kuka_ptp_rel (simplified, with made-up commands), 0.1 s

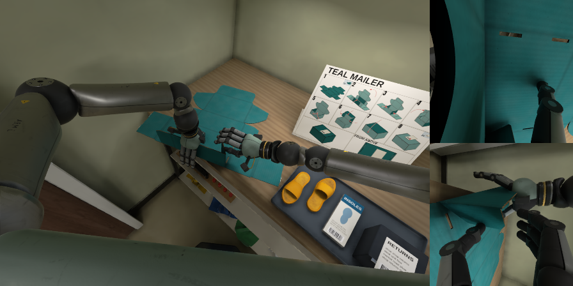R joints 58 50 -96 108 -2 4 54, 520 12 923, 32 88 -34, 5 35 94, 56, tips 0 -38 145, 23 36 147, 0 36 146, -23 36 146. L joints 80 31 -100 95 -70 -18 -45, 543 131 836, 16 -2 -99, 94 -30 16, 126, tips 0 76 145, 23 -74 146, 0 -74 147, -23 -74 147. Torso joints 764. Base. Head 6 54. Camera 124 6 1481, 58 6 -81, 10 -99 0

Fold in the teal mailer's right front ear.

R: PTP_REL {A1 -0.25, A2 -1.02, A3 0.13, A4 -0.03, A5 -0.18, A6 -0.25, A7 -0.22}
L: PTP_REL {A1 0.01, A2 0.00, A3 0.00, A4 0.06, A5 -0.03, A6 -0.03, A7 0.06}
